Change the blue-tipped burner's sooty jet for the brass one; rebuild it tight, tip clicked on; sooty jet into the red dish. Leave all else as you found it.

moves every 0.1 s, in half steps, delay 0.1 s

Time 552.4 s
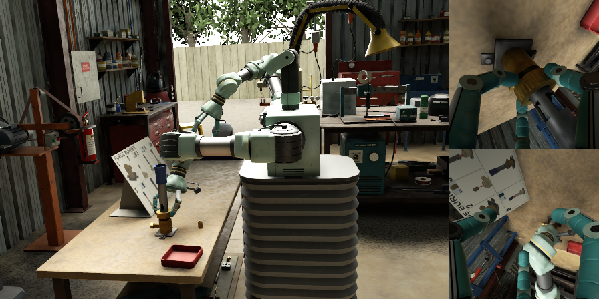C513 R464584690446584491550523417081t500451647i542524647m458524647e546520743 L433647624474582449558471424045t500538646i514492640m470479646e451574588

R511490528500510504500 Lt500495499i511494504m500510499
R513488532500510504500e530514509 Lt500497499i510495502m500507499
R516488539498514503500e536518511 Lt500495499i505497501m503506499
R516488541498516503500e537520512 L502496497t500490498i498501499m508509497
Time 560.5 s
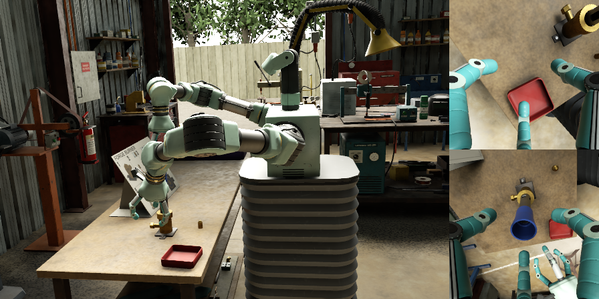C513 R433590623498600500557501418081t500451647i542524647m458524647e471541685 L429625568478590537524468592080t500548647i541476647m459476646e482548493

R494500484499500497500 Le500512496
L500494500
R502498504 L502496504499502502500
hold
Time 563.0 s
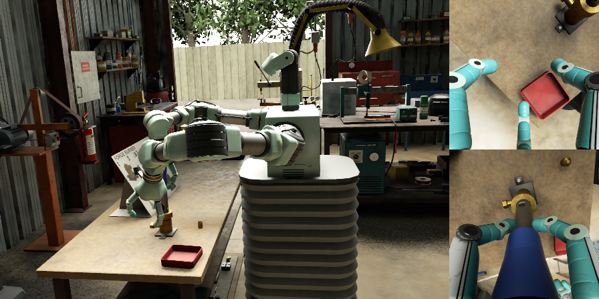C513 R432619620500600500557500418025t500480645i518510644m482510644e465561682 L428624566478591536538474589080t500548647i541476647m459476646e483551491

Ri465480471m535480471
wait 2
R504496500 L502498504t500491499i493504500m507505500
R504494500 L504498505t500488499i490506500m510506500e493510503
R504490500 Lt500488500i490506500m510506500e494512501
R503486502 L504498505t500490500i491506500m510506500
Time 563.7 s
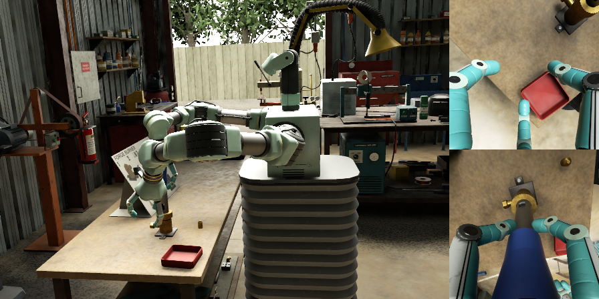C513 R432619620500600500557500418024t500480644i518510644m483510644e465561682 L428624566478591536538474589067t500541647i536479647m463479646e483551491

R502482501 Lt500491498i488507497m512507497e494510501
R503480502 Lt500497500i498501500m502501500
R503480502 Lt500493499i492504498m507504498
R503472502 Lt500483494i480511491m520511491
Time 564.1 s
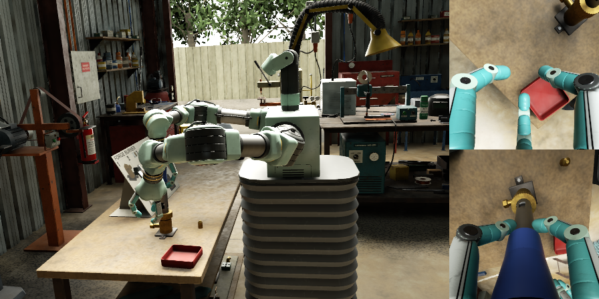C513 R432618620501600500557500418024t500480644i518510644m483510644e465560682 L428624566478591536538474589043t500530646i525486645m475485645e483553491

R504454500 Lt500501501i501499501m499499501
R505432503i464479469m536480469 Lt500507502
R511428512 Lm488493505
R513428527 L502496504499502502500
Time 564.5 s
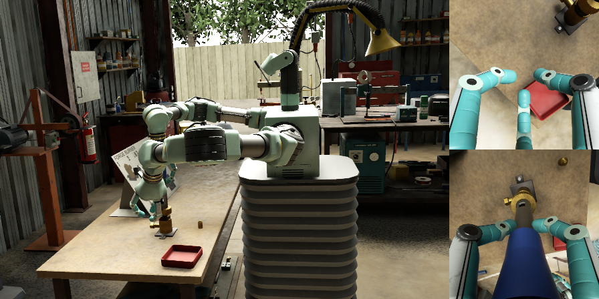C513 R432612620500600500557500418024t500481644i518510644m483510644e466556682 L428624566478591536538474589034t500527646i521488645m479487645e483553491

R523436557 L503498514493512503500
R533452585 L504500531487526506500
R544470613 L506502558477548509500
R553484629 L507504583471568512500
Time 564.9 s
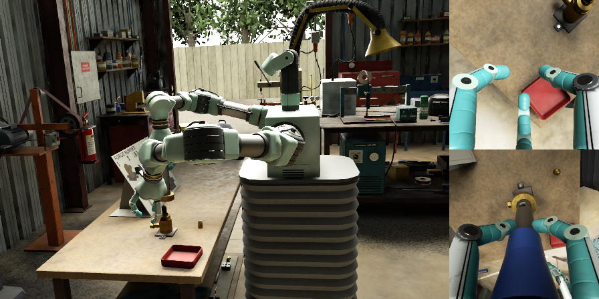C513 R435601628500600500557500418024t500481644i518510644m483510644e469548690 L428624568479591535544477587045t500531647i526485647m474484646e481552493

R556490635 L507506604465586513500
R558490636 L509508612463596514500
R556490635 L509510615464602512500
R555490633 L511510616466604509500
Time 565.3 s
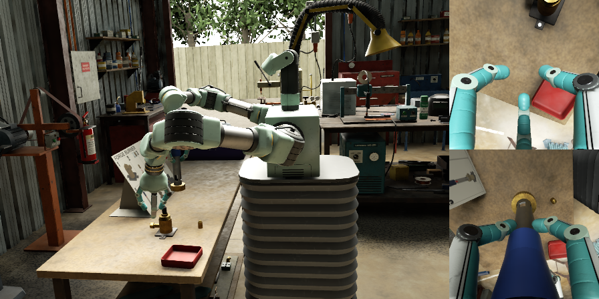C513 R444600651500600500557500418024t500481644i518510644m483510644e479548712 L429626584486596524581497558045t500531647i526484647m474484646e467545510

R553490624 L510510618469604504500e438478660
R548492614 L509510615471604501500e450486663
R538492589 L508510607476598497500
R526492559 L508508595479588496500
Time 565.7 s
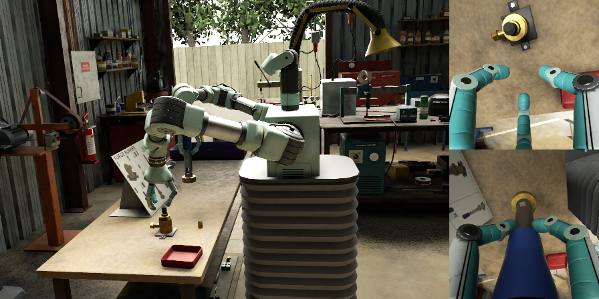C513 R453599674500600499557500418024t500481644i518510644m483510644e493548731 L430628604494599511600506497045t500531647i526484647m474484646e456540538

R513492527 L507504571484568495500
L506502546490546496500
R503494495 L503502521495524497500
hold
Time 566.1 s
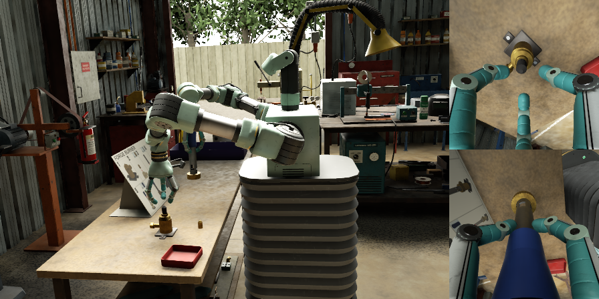C513 R456599683500600499557499418024t500481644i518510644m483510644e499549737 L431630619500600500588500453045t500531647i526484647m474484646e453541558

hold
Ri464480469m535479469
hold
hold
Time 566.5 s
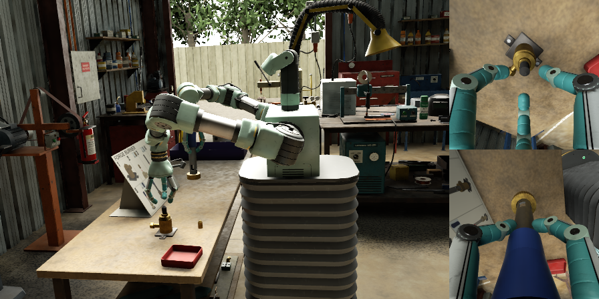C513 R456599682500600500557500418024t500481644i518510644m483510644e499549737 L431630620500600500586499450045t500531647i526484647m474484646e453541560

hold
L502496494
R502492494
L502496494
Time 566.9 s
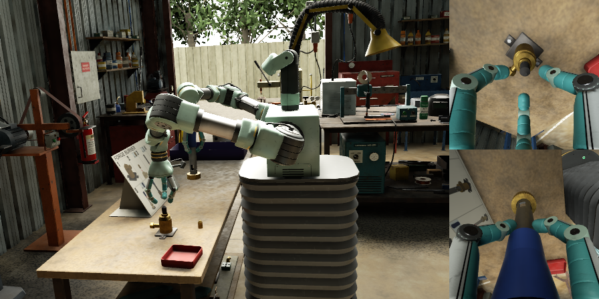C513 R456599683500600500557500418024t500481644i517510644m483510644e499549737 L431630620500600500586500450045t500531647i526484647m474484646e453541560

hold
hold
hold
L502504497t500495500i496503500m504502500
L502512497
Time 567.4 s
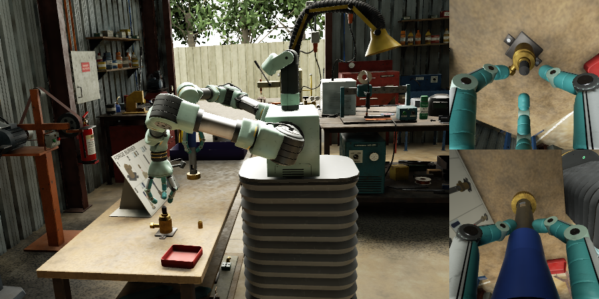C513 R456599682500600500557500418024t500481644i517510644m482510644e499549737 L431630620500600500586500450045t500531647i526484647m474484646e453541559

L502526497t500495500i496503500m504503500
L502534497t500495500i496503500m504503500
L501538498t500495500i496502500m504503500
L501534498t500495500i495502500m504502500
